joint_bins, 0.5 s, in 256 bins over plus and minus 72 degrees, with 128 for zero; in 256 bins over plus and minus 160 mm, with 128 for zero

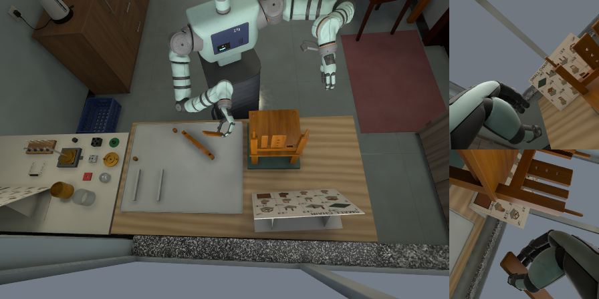R joints 37 25 -33 126 18 -122 33, 502 -196 1068, 47 -73 -49, 88 45 18, 21, tips 12 19 104, 17 53 105, 3 53 106. L joints 70 77 -35 115 92 -91 69, 525 257 1212, 27 3 -96, -95 18 -26, 33, tips 13 -17 105, 17 -62 105, 4 -62 105. Torso joints 292. Base. Camera 979 -224 2007, -39 1 -92, 32 94 -12

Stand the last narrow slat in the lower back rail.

151 117 93 120 115 121 110 21 128 128 128 128 128 128 128 128 128 155 97 118 107 149 119 121 104 128 128 128 128 128 128 128 128 128 128 128 128 128
